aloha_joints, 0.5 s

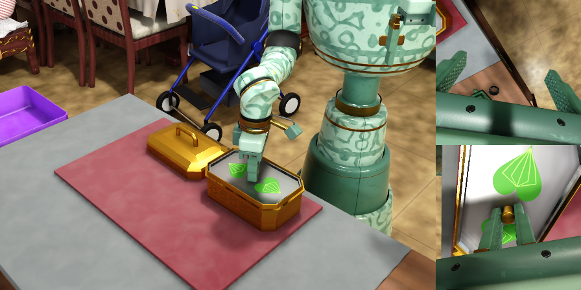R joints 5 -2 20 99 132 127 -139, 349 -336 89, 0 0 -100, 96 -28 0, 17. L joints 90 10 -91 105 123 -109 130, 348 -22 356, 0 0 -100, 0 100 0, 110. Torso joints 478. Base. Camera 1198 -446 750, -82 3 -57, 4 100 -1
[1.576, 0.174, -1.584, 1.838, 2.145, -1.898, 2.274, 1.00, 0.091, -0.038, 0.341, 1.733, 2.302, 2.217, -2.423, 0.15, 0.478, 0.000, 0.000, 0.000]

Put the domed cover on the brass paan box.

[1.576, 0.174, -1.584, 1.838, 2.145, -1.898, 2.274, 1.00, 0.090, -0.032, 0.335, 1.742, 2.296, 2.236, -2.429, 0.27, 0.478, 0.000, 0.000, 0.000]
